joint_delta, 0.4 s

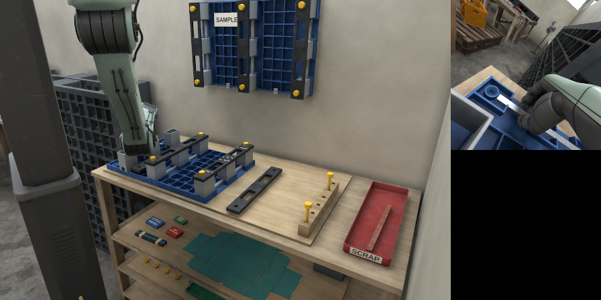R joints -64 24 72 28 -71 -51, 258 597 834, 0 0 -100, -37 93 0, 10, tips 19 40 148, 31 69 150, 8 69 149, -13 52 67. Torso joints 705. Base. Camera -136 -790 1447, 51 76 -40, 83 -56 -3

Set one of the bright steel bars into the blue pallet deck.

R500501497499501499502t500499500i500501500m500501500r500499500 B500500500
